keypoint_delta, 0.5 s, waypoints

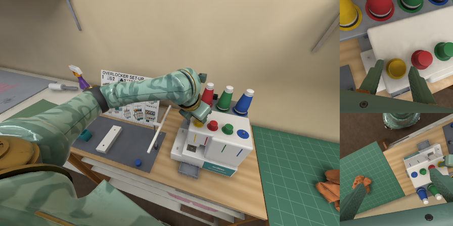R 245 2 86, 0 100 0, -87 0 49, 110. L 108 353 338, 38 86 33, 65 0 -76, 44. Base. Head 30 45. Camera 646, 0 70 71, 100 0 0

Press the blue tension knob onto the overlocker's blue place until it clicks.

R499500500 L388494521501500480515500490 B500500500
